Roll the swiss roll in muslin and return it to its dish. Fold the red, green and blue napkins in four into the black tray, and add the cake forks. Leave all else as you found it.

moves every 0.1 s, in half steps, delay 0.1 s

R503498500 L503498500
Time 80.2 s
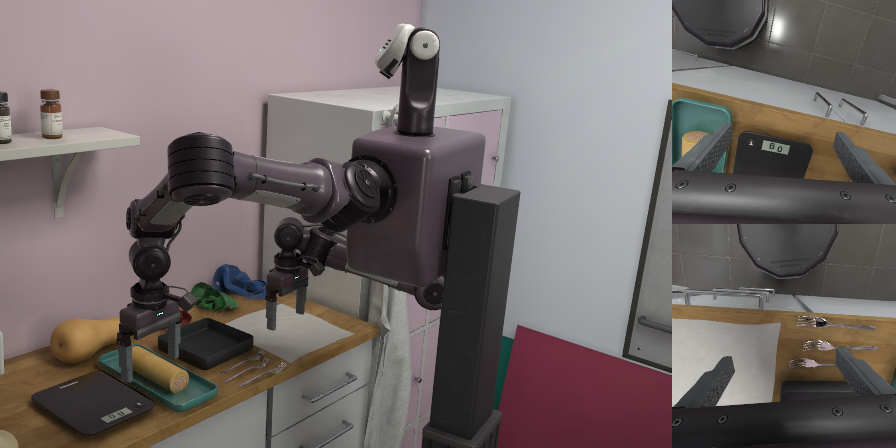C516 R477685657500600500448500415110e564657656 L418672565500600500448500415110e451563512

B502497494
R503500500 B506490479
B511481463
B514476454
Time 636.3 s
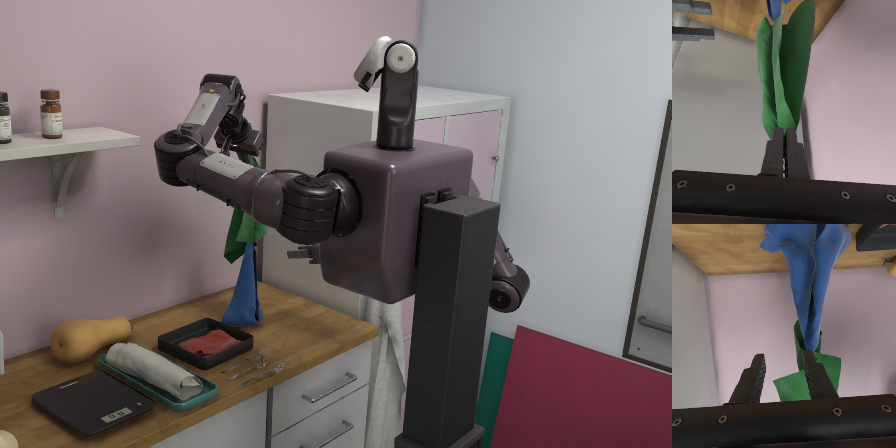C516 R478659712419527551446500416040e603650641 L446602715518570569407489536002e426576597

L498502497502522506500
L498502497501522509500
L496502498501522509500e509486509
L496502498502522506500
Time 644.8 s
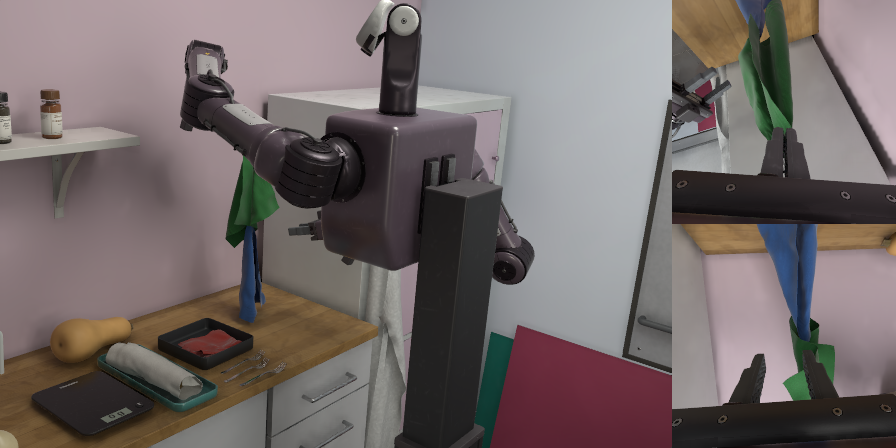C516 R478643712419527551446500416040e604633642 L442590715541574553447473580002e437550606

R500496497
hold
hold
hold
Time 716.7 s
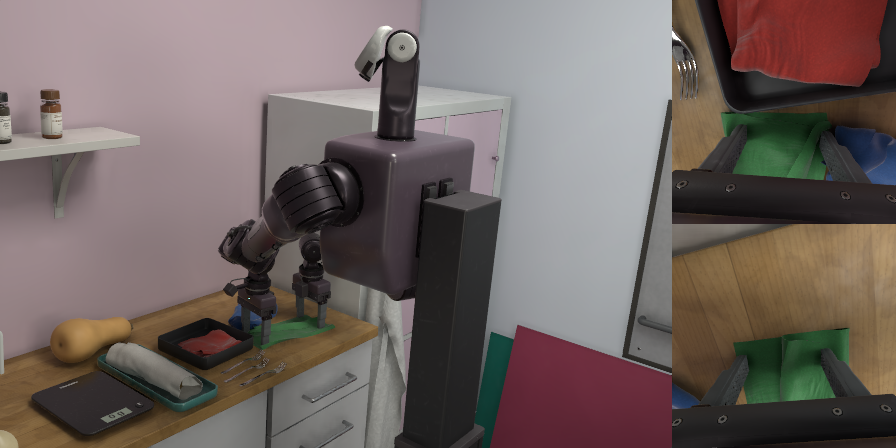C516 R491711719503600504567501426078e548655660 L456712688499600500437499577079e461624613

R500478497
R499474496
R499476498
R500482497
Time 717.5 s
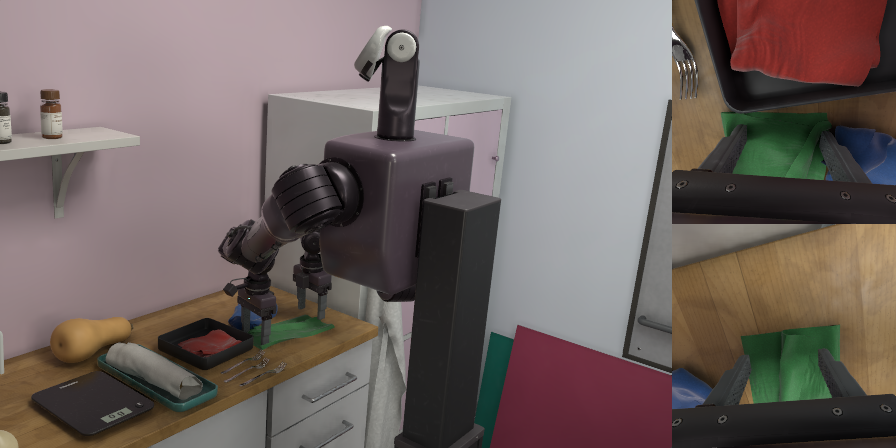C516 R492705719503600505567502426071e543655655 L456712688499600500437499577079e461624613

R506498488499506498500
R508498487499506498493
R509498484499508498500
R512498482500508497493
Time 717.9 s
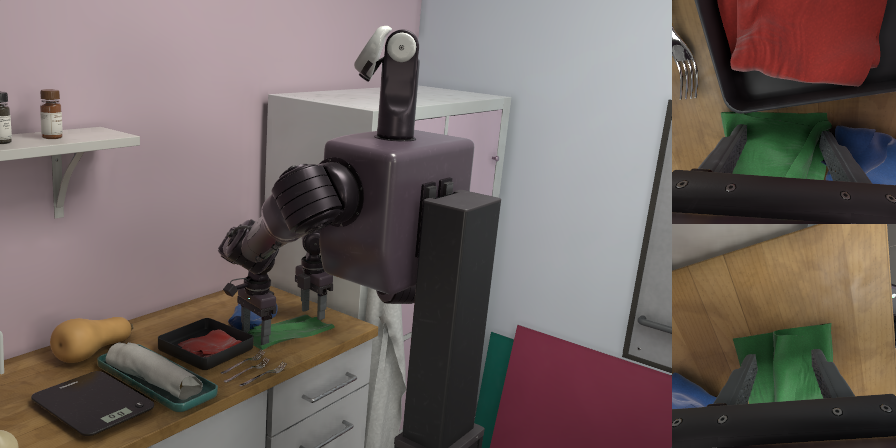C516 R493705717504600504563501423059e543655653 L456712688499600500437499577079e461624613

R513498484502508499500
R511500485500508500493
R510500486499508498500
R509500484499508498493
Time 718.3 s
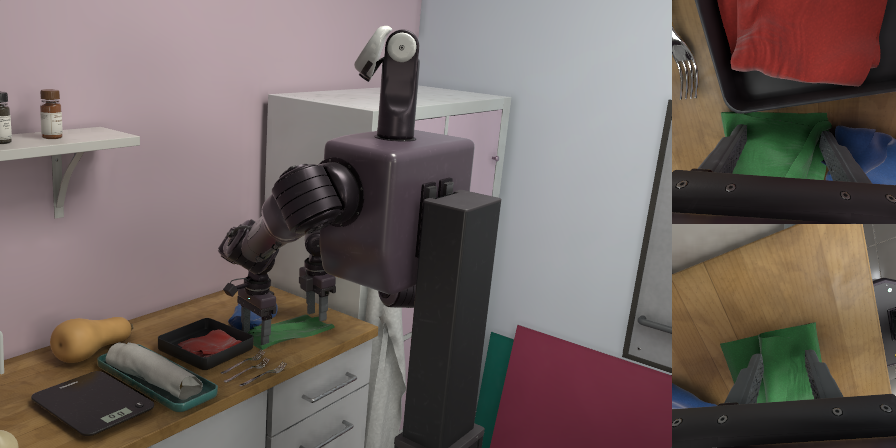C516 R496705714505600503558500418045e544656648 L456712688499600500437499577079e461624613

R508500487500506497500
R506500491500504497493
R505500494500502500500
R502502496500502500493
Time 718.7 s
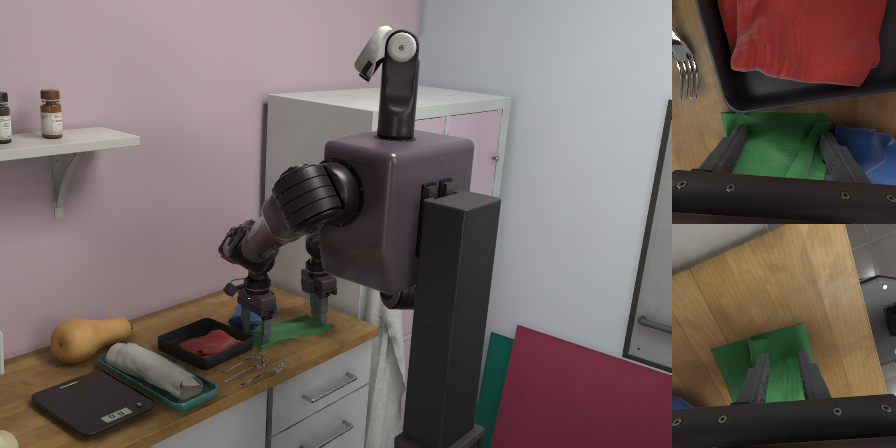C516 R497706712506600503555499416031e545657647 L456712688499600500437499577079e461624613

R500506497
R500510497500500500493
R500514497
R500512497500500500496
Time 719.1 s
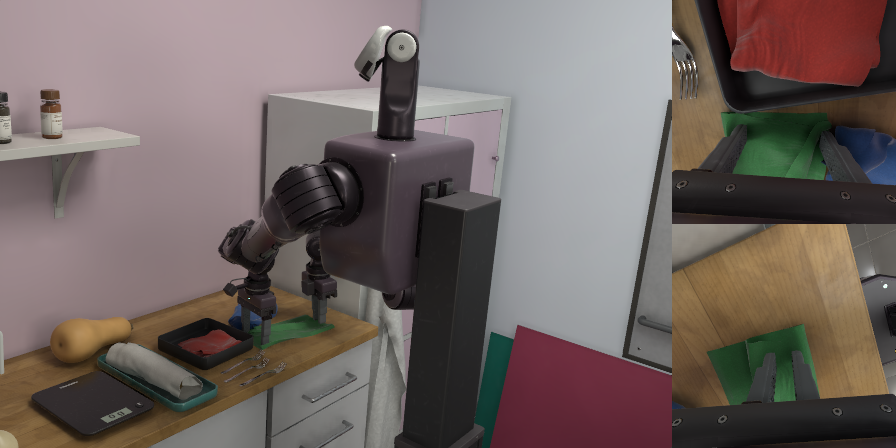C516 R497708712506600503554499416017e547657648 L456712688499600500437499577079e461624613

R500510497
R500508497
R500508497
R500506497
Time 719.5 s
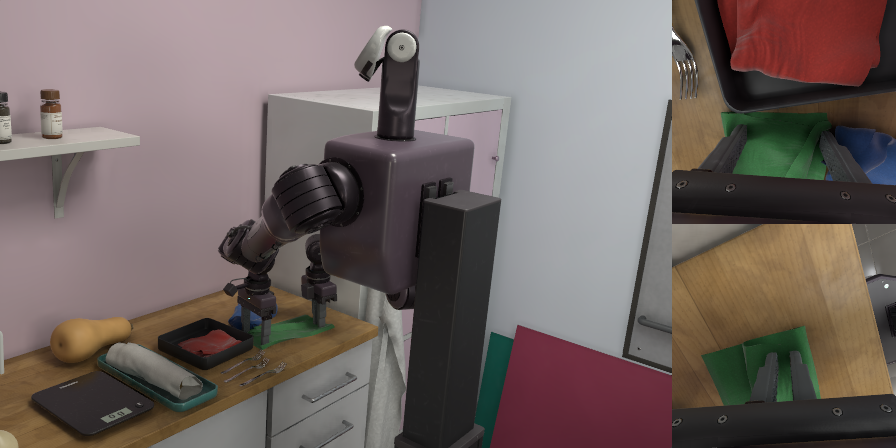C516 R497711712507600503554499416013e549657650 L456712688499600500437499577079e461624613

R499504498
R499504498
R499504498
hold
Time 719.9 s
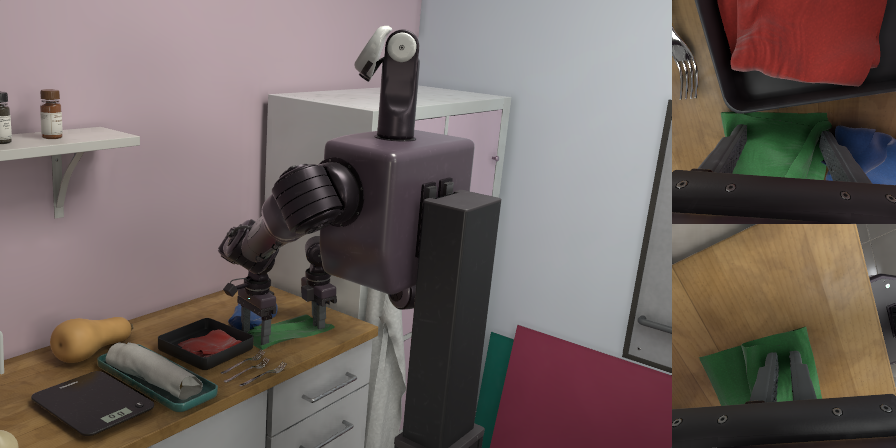C516 R497711712506600503554499416012e550657651 L456712688499600500437499577079e461624613

R500504497
hold
R500504497500500500505
hold
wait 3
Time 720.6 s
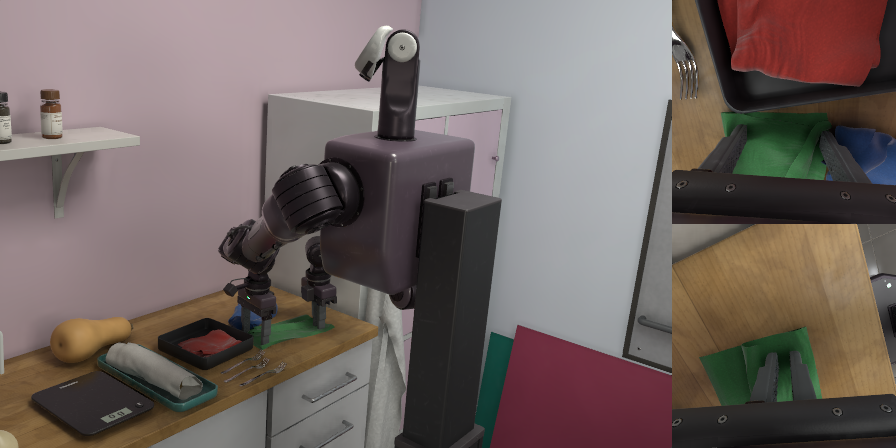C516 R497712712506600503554500416013e551657651 L456712688499600500437499577079e461624613

hold
R500504497500500500504
hold
R499504498499500498505
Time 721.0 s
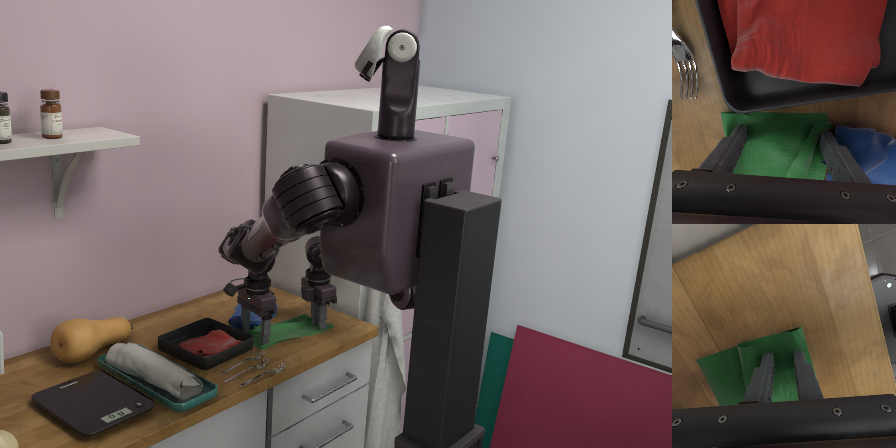C516 R497712712506600504554500416021e551657651 L456712688499600500437499577079e461624613

R500504500
R498504501500500500504
hold
R500504500499500498505
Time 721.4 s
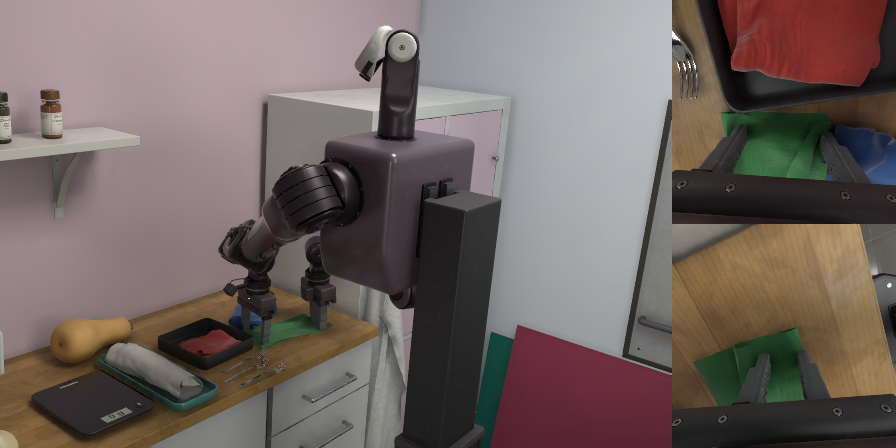C516 R497712712506600504554500416029e550657651 L456712688499600500437499577079e461624613

R498504501
R498504504500500500504
R500504503
R500504503499500498505
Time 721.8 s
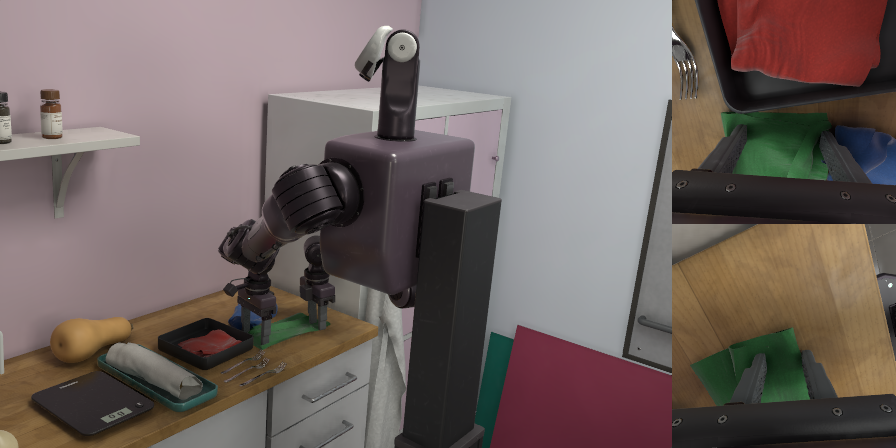C516 R496712713506600504555500416038e550657652 L456712688499600500437499577079e461624613

R498504504
R498504504499500498504
R497504502
R497504502500500500505
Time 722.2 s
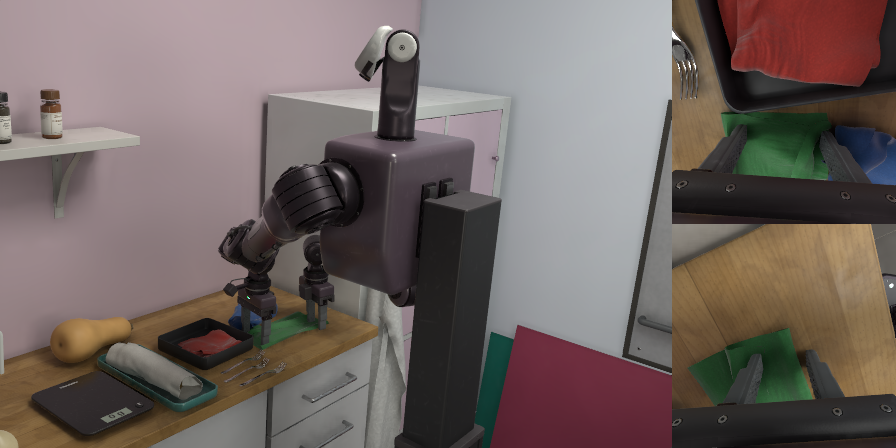C516 R496712715506600503555500416047e550657654 L456712688499600500437499577079e461624613

R497504502
R498504504499500498504
R498504504
R500504503499500498504
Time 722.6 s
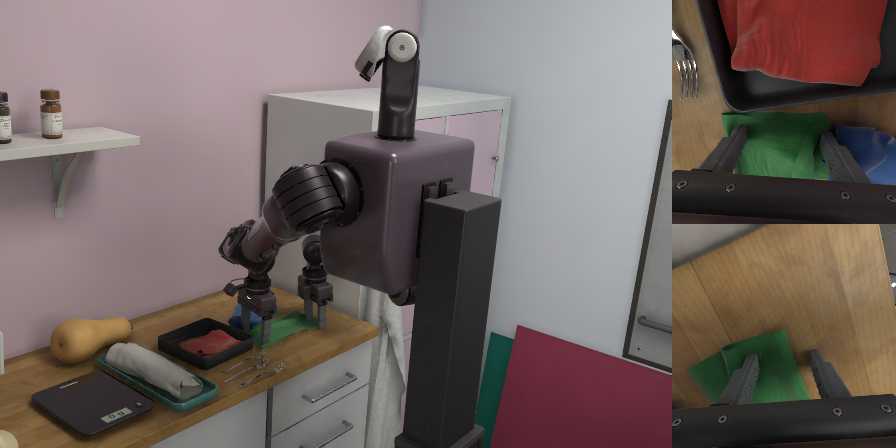C516 R495712716506600504555500416055e549656655 L456712688499600500436499577079e461624613

R500504503
R499504506499500498505
R499504506
R498504504499500498505
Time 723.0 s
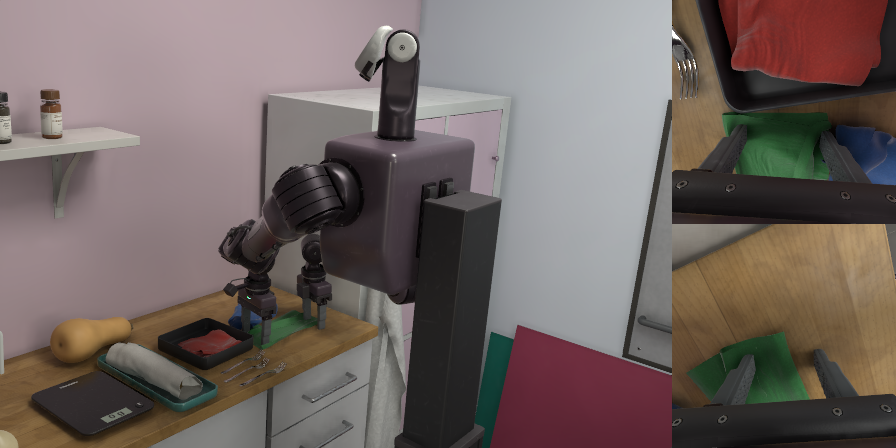C516 R494712717506600503555500416063e549656657 L456712688499600500436499577079e461624613

R498504504
R500504503500502500504
R500504503
R498504501499500498505
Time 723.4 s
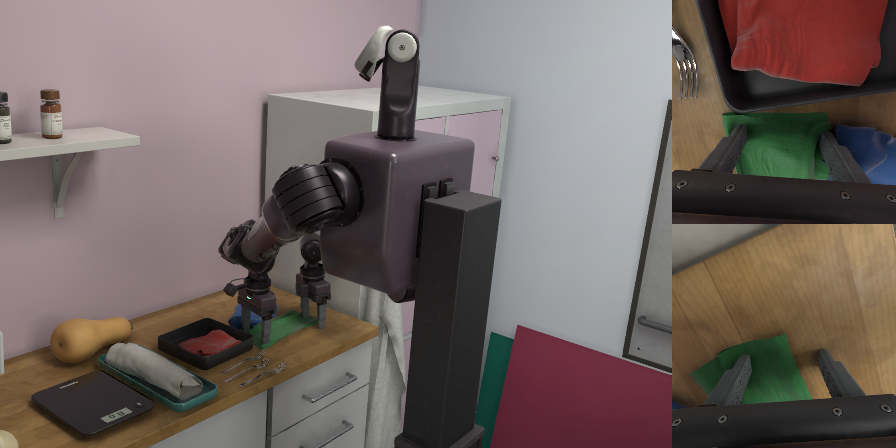C516 R493712718505600504555500416072e549656658 L456712688499600500436499577079e461624613

R498504501
R500504503499500498504
R500504503
R498504501499500498505
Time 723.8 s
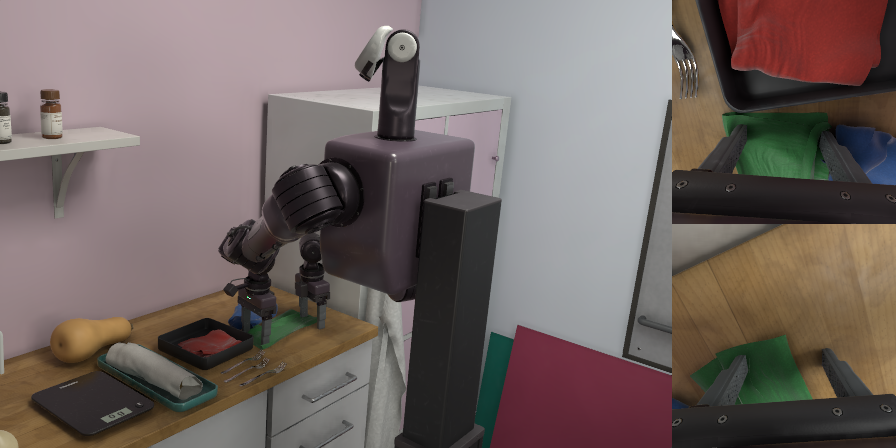C516 R493712719505600504555500416080e548655659 L456712688499600500436499577079e461624613

R500504500
R502504499499502498504
R502504499
hold
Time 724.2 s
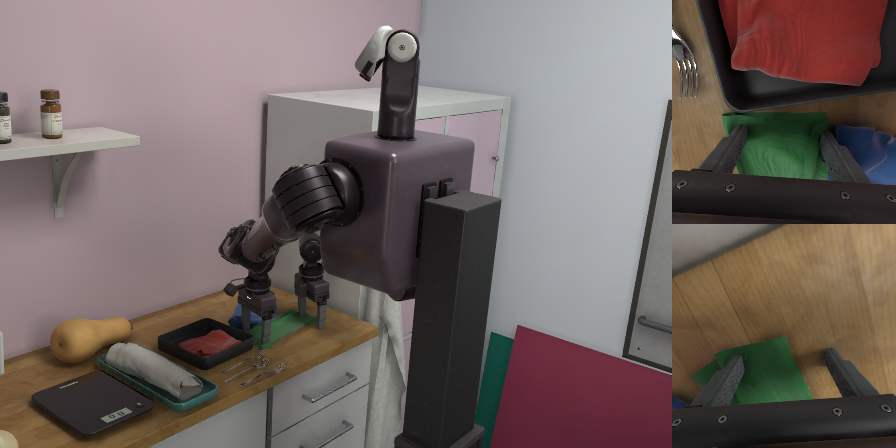C516 R492712720505600504555500416089e548655660 L456712688499600500436499577079e461624613

hold
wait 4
R502498499 L499498496
R502494499 L498492494
R500486497 L499484496
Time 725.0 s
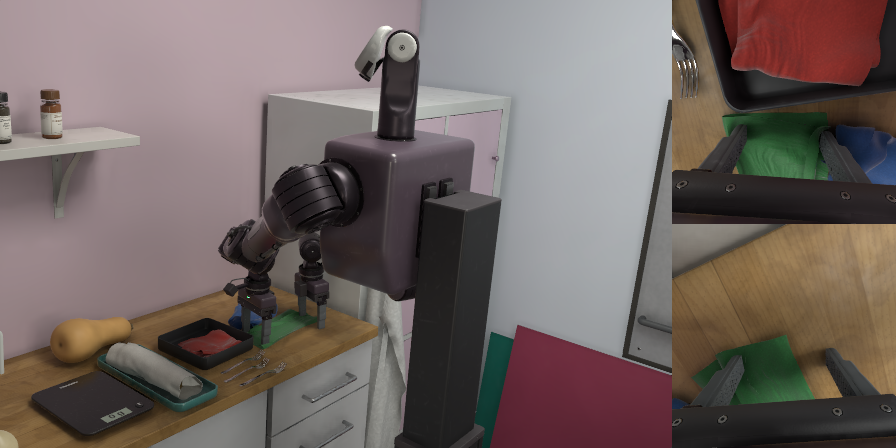C516 R492711720506600504554500416089e548655660 L456711688499600500436499577079e461624613

R502476496 L501476494
R501472494 L503472493
R502474496 L503474493
R500482497 L502480496
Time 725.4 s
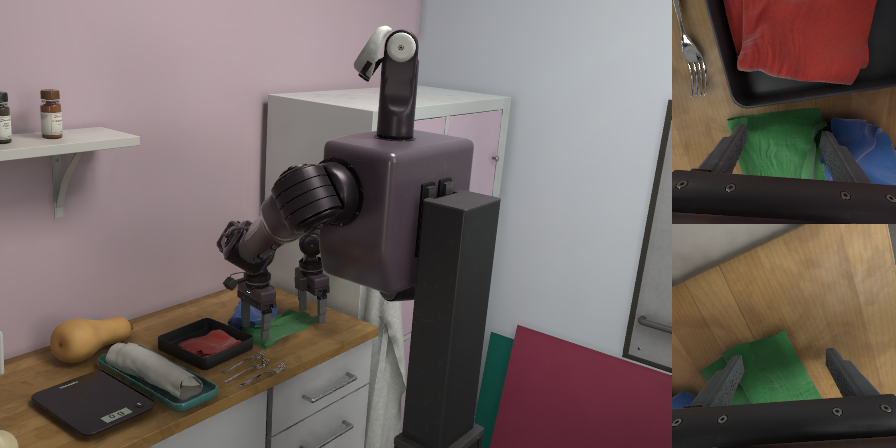C516 R492707720506600503554499416089e545655657 L456707688499600500437499577079e459625612

R499486498500498500493 L500488497500498500493
R500492497500496500500 L504492495
R499496496500494500500 L506496491500496500500
R498498494500492500500 L510500486500494500500
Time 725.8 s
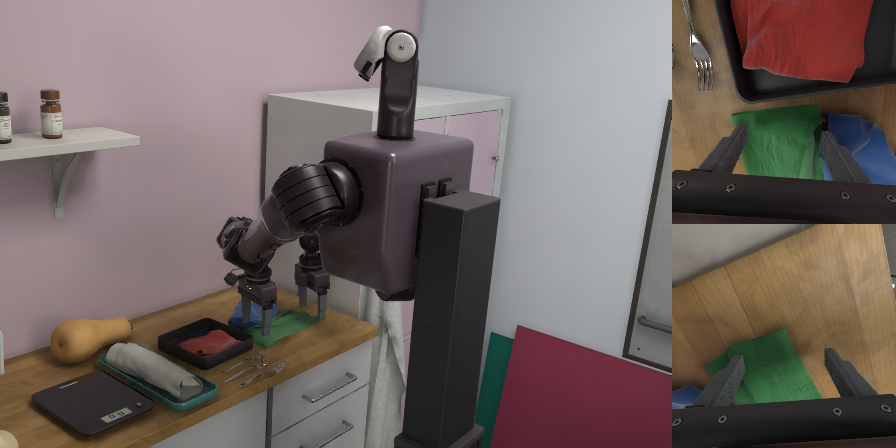C516 R492705720506600503556499417082e542655655 L456705688499600500436499577079e459624612

R498498494500488500493 L515500482499492498500
R497500492499484498500 L518498480499488498493
R495500493497482500493 L521498478499486498500
R495500493498482501500 L521500478499488498493
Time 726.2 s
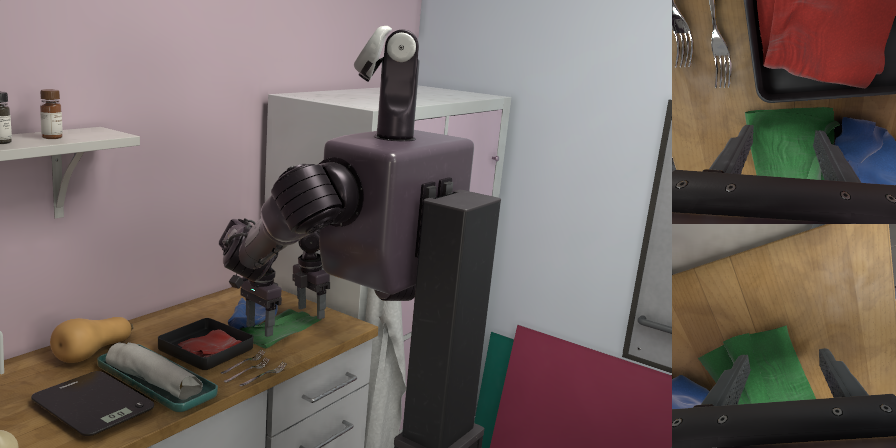C516 R491705719506600503564498423069e542655655 L460705685500600500430500571065e459627609

R495498493498482501493 L519502479499488498500
R497498492500482500500 L518500480499488498493
R498500494500486500493 L515500482499490498500
R499500496499490498500 L512502486499492498493
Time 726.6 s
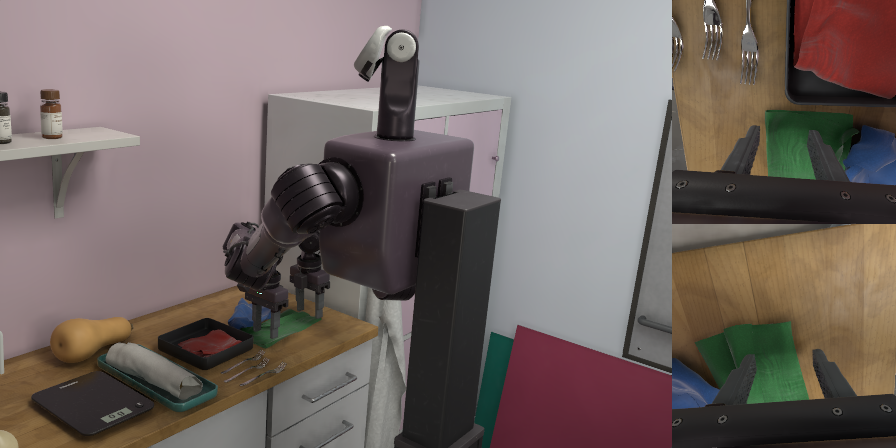C516 R491705718505600503574498433055e540654655 L464705681501600499424502565051e460631606

R499500496499494498493 L509502489
R499504496500496500500 L505504494499498498496
R500508497501498502493 L502508496
R500512497 L500512497
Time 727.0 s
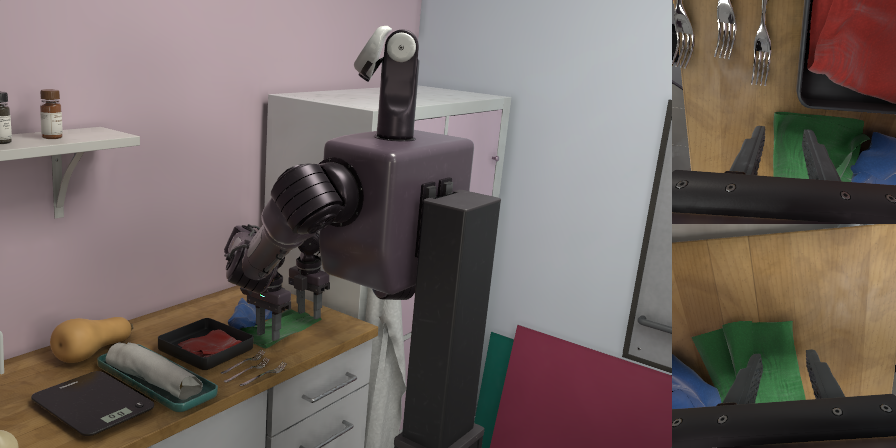C516 R490706718506600502577497436041e541654656 L465706680502600498422503562040e461633606

R500514497 L499514496
R500514497 L499514496
R502512496 L500512497
R500508497 L502510496
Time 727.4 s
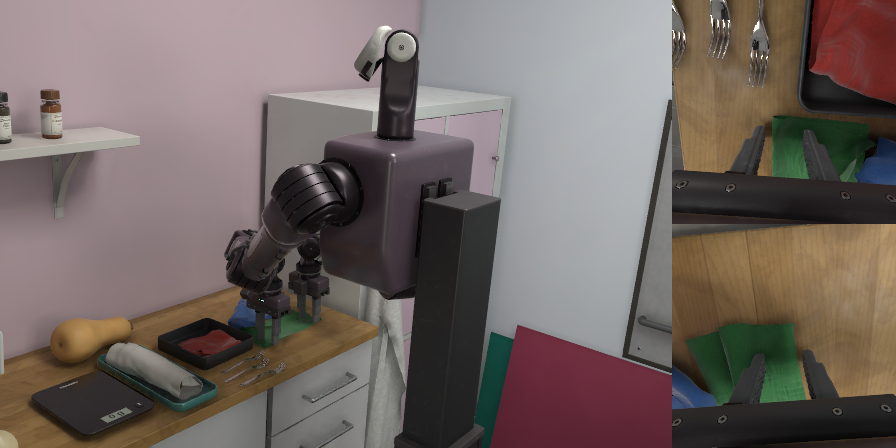C516 R490710718505600503577498436040e544655658 L465710680502600498422503562040e461633605

R500506497500500500497 L502506496
R500504497500500500497 L500504497
R500504497 L500504497
R500502497 L500502497
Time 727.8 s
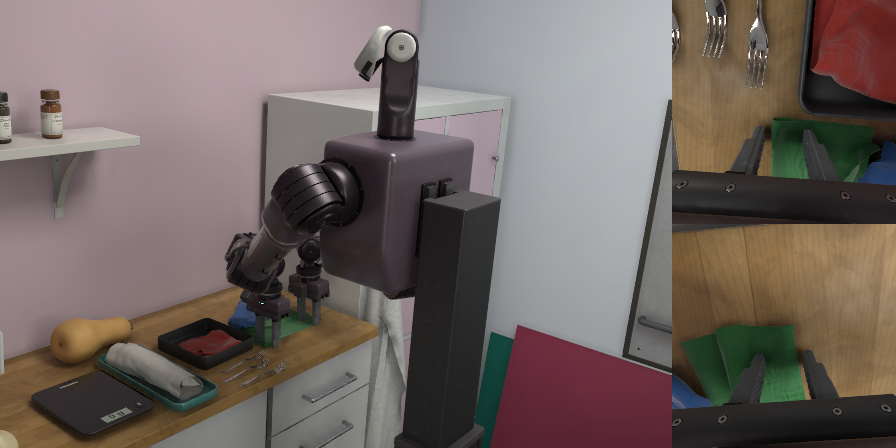C516 R490712718505600503577498436040e546655660 L465712680502600498422503562040e461633605

L501502494
R500502497
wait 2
L500502497500500500496
R500502497499500498497
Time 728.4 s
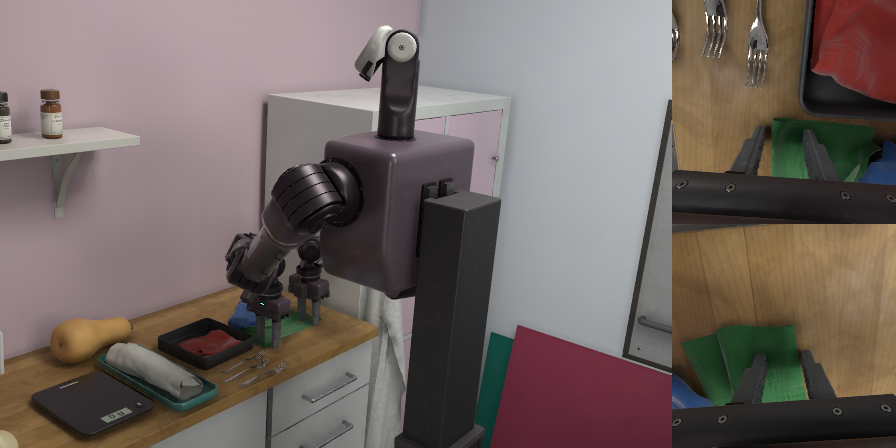C516 R490712718505600503577498436037e546655660 L465712680502600498422502562040e461633605

R500502497499500498494 L499502496500500500493
R499502498
L499502498
R499502498500502500495 L497502500500500497496
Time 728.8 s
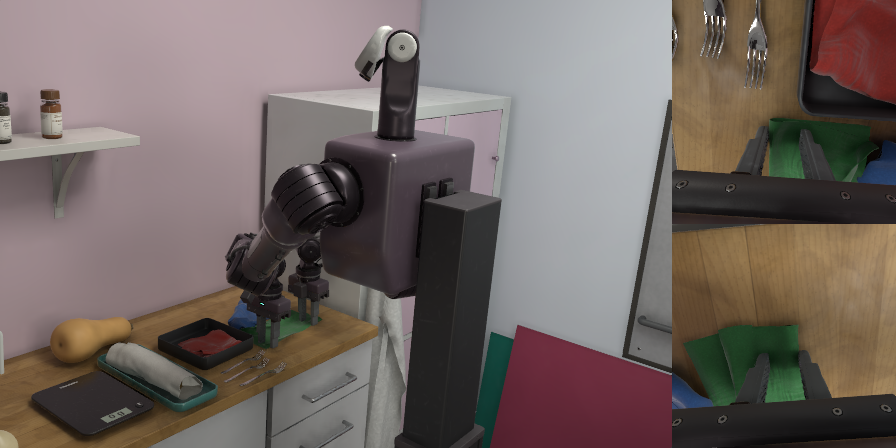C516 R490712718505600503577498436031e545654661 L465712680501600499422502562033e461634605

R497502500 L497502500500500497493
R497502500499500498497 L496502498499500498494
R497502500499500498493 L496502498500500500494
R497502500 L496502498500500500500
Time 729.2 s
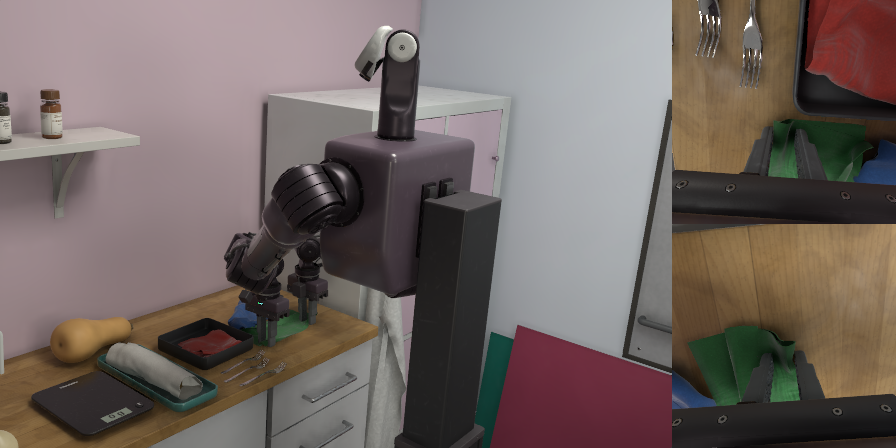C516 R489712719505600502577497436019e545654661 L464712681502600499422502562020e461633605

R497502500500500500497 L496502498499500498497
L497502500
R497502500500500500497 L497502500500500500497
R496502501 L494502499
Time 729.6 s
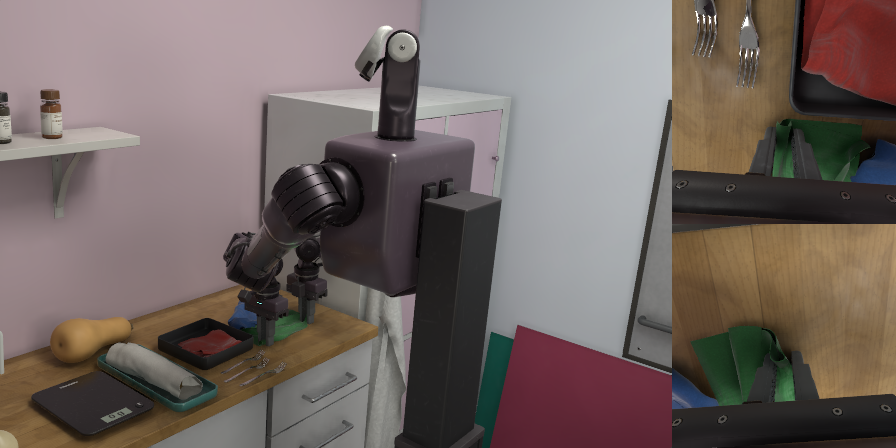C516 R489712719505600502576498436013e545654662 L464712681502600498422503562014e461632606

R497502502500500500495 L494502499500500500495
R498502501 L494502499
R497502500502500499497 L496502498500498500497
L496502498
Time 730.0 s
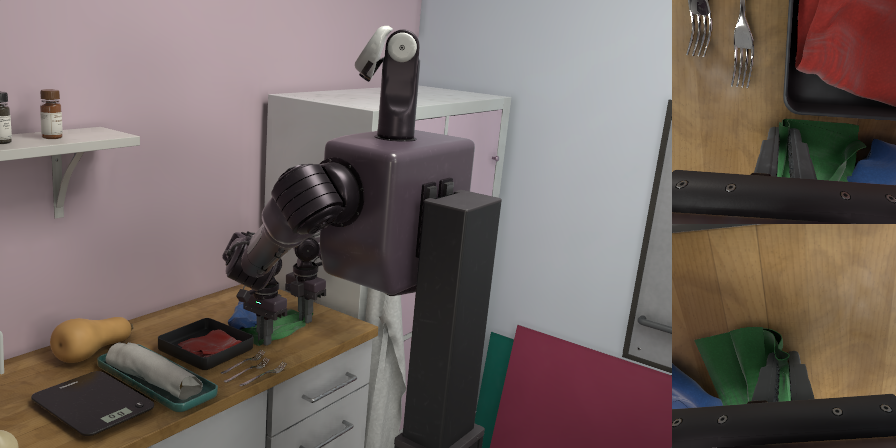C516 R488712720505600502576498436009e545654663 L463712682502600499422502562009e461632607

R499502498500500500497 L496502498500500500497
R497502500 L496502498
hold
L498502497
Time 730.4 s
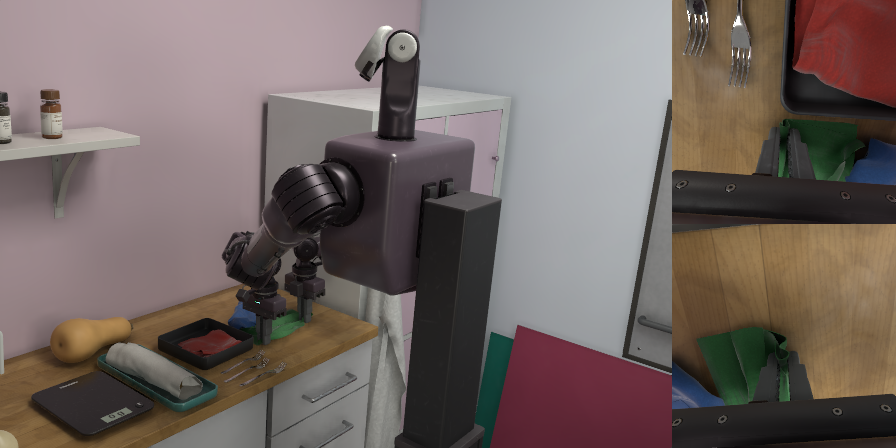C516 R487712720505600502577498436009e544653664 L462712682502600499422502562008e461631607

L498502497
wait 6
R499500498 L498500497
R499498498 L498498497
R500496497
R500496497 L499498496
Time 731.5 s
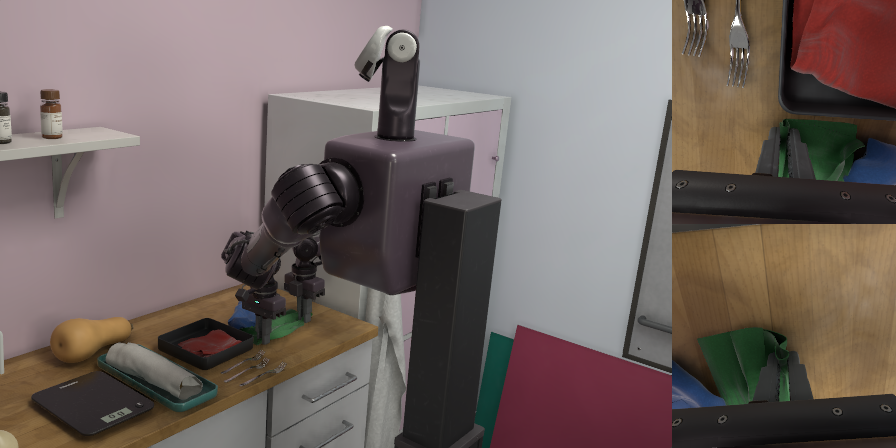C516 R487711720505600502577497436007e544653664 L462712682502600499422502562008e461631607

R500498497500500500497 L499496496
L500498497500500500497
L500498497
R500498497500500500497
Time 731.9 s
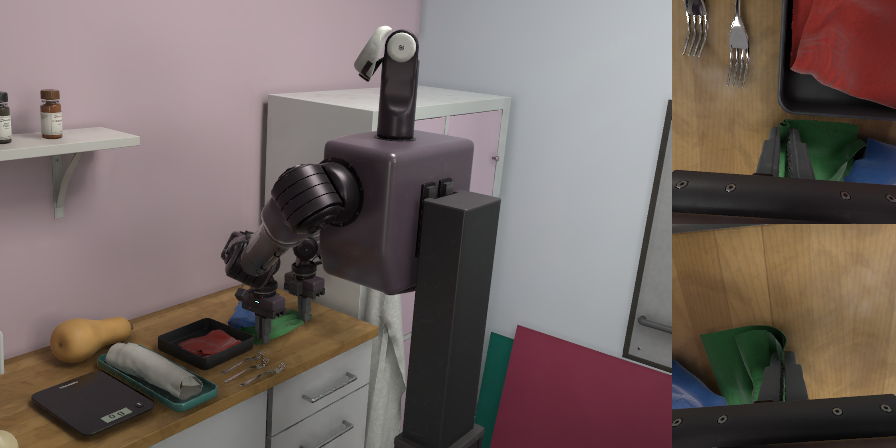C516 R487711721505600502577497436003e544653664 L462711682502600498422503562008e461631607

hold
hold
R500498497502500499504
hold
hold
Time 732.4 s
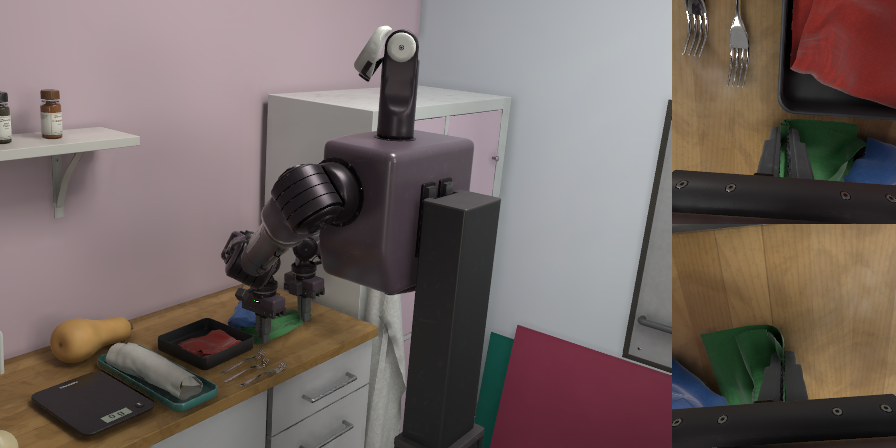C516 R487711721505600502576497436003e544653664 L462711682502600498422502562007e461631607

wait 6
R500496497 L500496497
R500494497501500502500 L500494497
R499492498 L499492498
R499490498502500503500 L499488498
R496488498 L499488498501500502500
